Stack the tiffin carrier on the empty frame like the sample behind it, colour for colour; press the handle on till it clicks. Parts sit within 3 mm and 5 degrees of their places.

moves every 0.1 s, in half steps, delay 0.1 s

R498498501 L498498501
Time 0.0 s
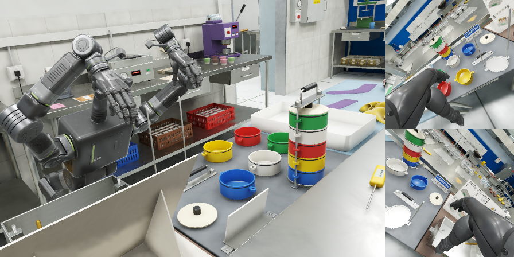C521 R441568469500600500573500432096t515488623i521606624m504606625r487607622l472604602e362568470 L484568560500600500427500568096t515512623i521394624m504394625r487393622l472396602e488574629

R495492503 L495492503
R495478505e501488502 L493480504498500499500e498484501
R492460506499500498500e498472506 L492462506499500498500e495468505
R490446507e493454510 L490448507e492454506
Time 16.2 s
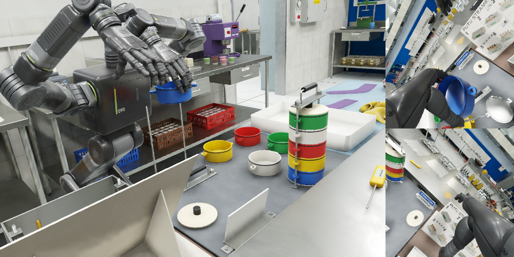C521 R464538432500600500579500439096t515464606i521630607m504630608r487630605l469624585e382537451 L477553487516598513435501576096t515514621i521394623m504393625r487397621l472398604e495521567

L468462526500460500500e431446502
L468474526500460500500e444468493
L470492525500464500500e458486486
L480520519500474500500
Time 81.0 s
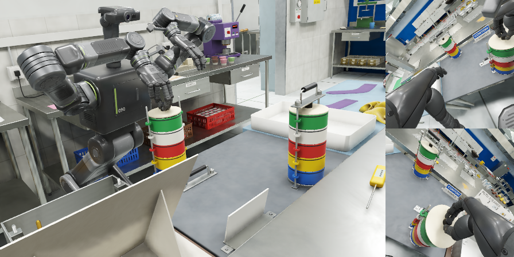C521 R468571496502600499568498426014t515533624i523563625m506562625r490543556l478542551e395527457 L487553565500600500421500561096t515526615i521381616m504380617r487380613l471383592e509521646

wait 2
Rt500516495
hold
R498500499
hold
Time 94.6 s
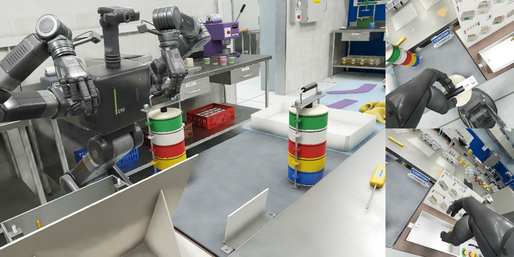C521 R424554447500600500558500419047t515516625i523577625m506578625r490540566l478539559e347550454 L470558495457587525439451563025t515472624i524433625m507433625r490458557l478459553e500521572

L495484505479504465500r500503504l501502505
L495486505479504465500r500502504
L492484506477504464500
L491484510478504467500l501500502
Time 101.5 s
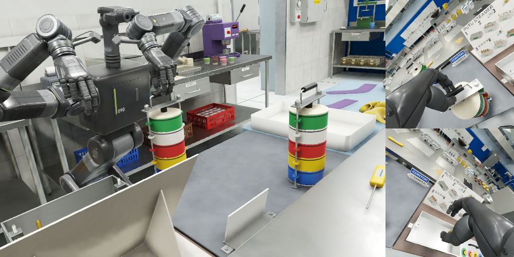C521 R424553447500600500558500418047t515516625i523577625m506578625r490540566l478539559e346550455 L469558495500600500431500572014t515467624i524438626m506438626r490458556l478458551e495509582

L499464504t500502499i500498499m500498499e488488505
L500438508t500503500i500497500m500497500e483482510
L505422526t500509500i500492500m500492500r500501504l500501504e489478526
L513424551t500514501i500487501m500487500l500501503e502480544
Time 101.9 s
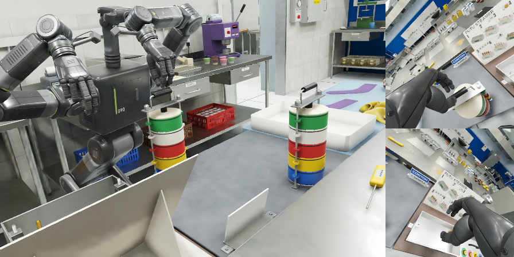C521 R424554447500600500558500418047t515516625i523577625m506578625r490540566l478539559e346550454 L469548497500600500431500572022t515471624i523434625m506434626r490458557l478459552e493506584

L520442576t500517500i500483500m500484499r500501507l501502506e517482565
L524462594t500515500i500486500m500486500r500501505e528490578
L528476601r500501505l500500503e532498586
L526480599i500497500r500500502l500500502e530502585
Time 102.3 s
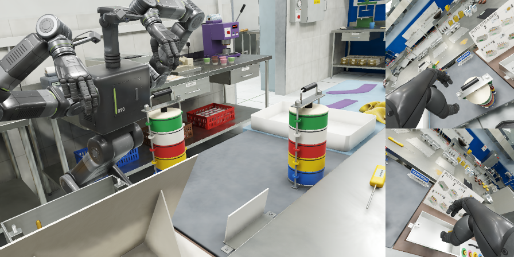C521 R424554447500600500558500418047t515516625i523577625m506578625r490540566l478539559e346550454 L474539514500600500431500572058t515489624i523416626m506416625r490460564l479461558e498504600

L522482585r500500502
L515486564r500500501
L508492538
hold
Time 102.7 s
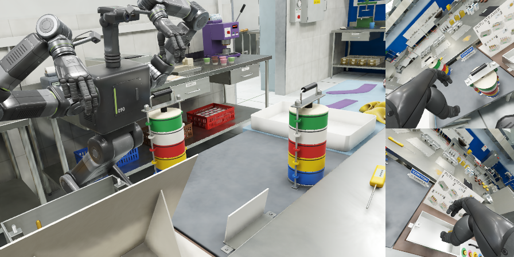C521 R424553447500600500558500418047t515516625i523577625m506578625r490540566l478539559e346550455 L477537527500600500431500572060t515491624i524416626m506416626r490460566l479461559e501505611

hold
hold
hold
hold
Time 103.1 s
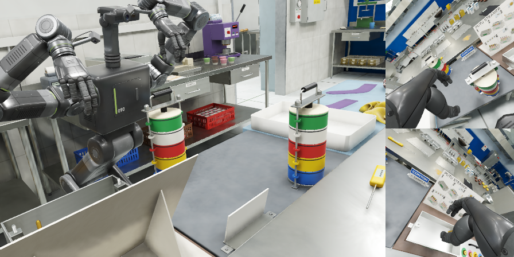C521 R424554447500600500558500418047t515516625i523577625m506578625r490540566l478539559e346550455 L477537527500600500431499572060t515491624i524416626m506416626r490460566l479461559e501505611

hold
L503500505
hold
hold
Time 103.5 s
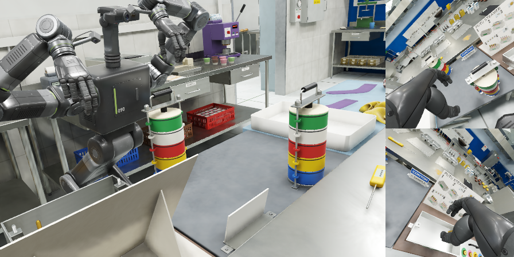C521 R424554447500600500558500418047t515516625i523577625m506578625r490540566l478539559e346550455 L477537527500600500431499572060t515491624i524416626m506416626r490460566l479461559e502505611

hold
hold
hold
hold
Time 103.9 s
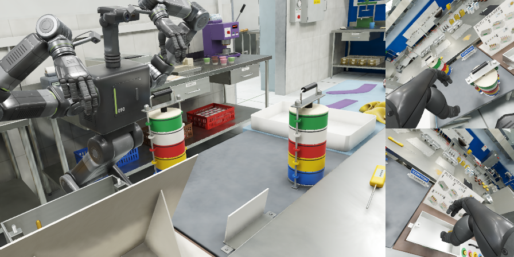C521 R424553447500600500558500418047t515516625i523577625m506578625r490540566l478539559e346550455 L477537527500600500431499572060t515491624i524416626m506416626r490460566l479461559e502505612

hold
hold
hold
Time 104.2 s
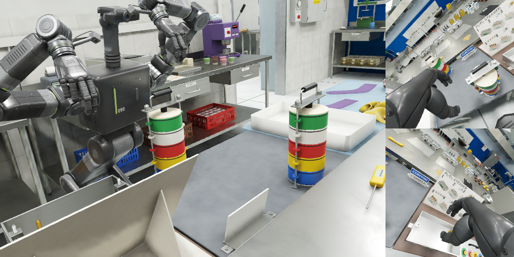C521 R424554447500600500558500418047t515516625i523577625m506578625r490540566l478539559e346550455 L477537527500600500431499572060t515491624i524416626m506416626r490460566l479461559e502505612

hold
hold
hold
hold
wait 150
done
